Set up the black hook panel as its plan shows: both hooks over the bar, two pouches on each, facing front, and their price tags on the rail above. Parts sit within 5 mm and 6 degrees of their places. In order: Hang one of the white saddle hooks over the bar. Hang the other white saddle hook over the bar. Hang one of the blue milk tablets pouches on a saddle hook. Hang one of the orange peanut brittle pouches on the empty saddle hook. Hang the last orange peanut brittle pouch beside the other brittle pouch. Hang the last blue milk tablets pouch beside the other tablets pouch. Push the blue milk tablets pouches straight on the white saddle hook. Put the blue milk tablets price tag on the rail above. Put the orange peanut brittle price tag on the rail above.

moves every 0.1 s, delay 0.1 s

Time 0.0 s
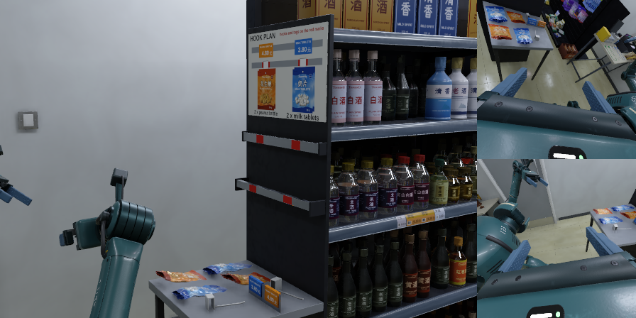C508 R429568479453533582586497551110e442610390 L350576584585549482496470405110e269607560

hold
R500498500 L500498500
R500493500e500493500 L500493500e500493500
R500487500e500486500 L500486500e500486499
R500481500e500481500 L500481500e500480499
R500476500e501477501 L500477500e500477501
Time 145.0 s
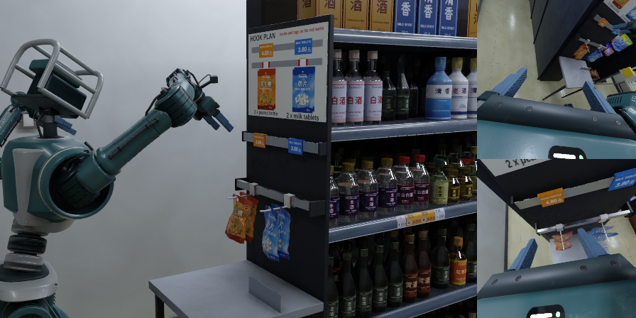C508 R487534658563570535550498414080e458512565 L343540726587549500517470406110e269571686

hold
hold
hold
hold
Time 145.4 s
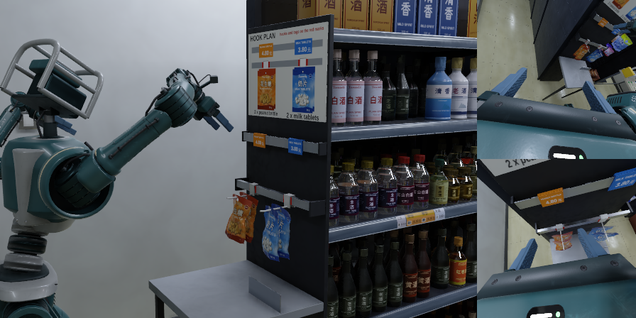C508 R487534658563570535550498414080e458512565 L343540726587549500517470406110e269571686

done
